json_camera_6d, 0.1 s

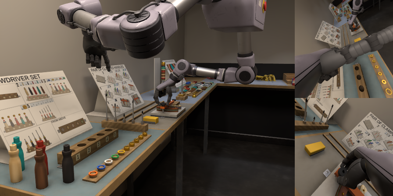R 85 29 1380, 0 98 18, -99 -2 11, 27, tips 15 24 124, 22 66 126, 5 66 126, -12 43 55, -28 40 51. L -170 -89 920, 0 100 0, -2 0 -100, 76, tips 122 -1 32, 30 -143 97, 5 -40 64, -11 -38 59, -27 -36 55. Base. Camera 1196, 0 -98 -18
{"right": {"position": [0.085, 0.029, 1.380], "rotation": [-0.116, 0.179, -0.977, -0.993, -0.022, 0.114], "gripper": 0.027, "thumb": [0.015, 0.024, 0.124], "index": [0.022, 0.066, 0.126], "middle": [0.005, 0.066, 0.126], "ring": [-0.012, 0.043, 0.055], "little": [-0.028, 0.040, 0.051]}, "left": {"position": [-0.170, -0.089, 0.920], "rotation": [1.000, -0.004, -0.023, -0.023, 0.005, -1.000], "gripper": 0.076, "thumb": [0.122, -0.001, 0.032], "index": [0.030, -0.143, 0.097], "middle": [0.005, -0.040, 0.064], "ring": [-0.011, -0.038, 0.059], "little": [-0.027, -0.036, 0.055]}, "base": [0.000, 0.000, 0.000]}

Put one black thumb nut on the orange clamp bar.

{"right": {"position": [0.085, 0.029, 1.380], "rotation": [-0.115, 0.179, -0.977, -0.993, -0.022, 0.113], "gripper": 0.033, "thumb": [0.015, 0.020, 0.124], "index": [0.023, 0.071, 0.126], "middle": [0.005, 0.071, 0.126], "ring": [-0.012, 0.043, 0.057], "little": [-0.027, 0.040, 0.051]}, "left": {"position": [-0.170, -0.089, 0.920], "rotation": [1.000, -0.004, -0.023, -0.023, 0.005, -1.000], "gripper": 0.076, "thumb": [0.122, -0.001, 0.032], "index": [0.031, -0.143, 0.097], "middle": [0.005, -0.040, 0.064], "ring": [-0.011, -0.037, 0.059], "little": [-0.027, -0.035, 0.055]}, "base": [0.000, 0.000, 0.000]}
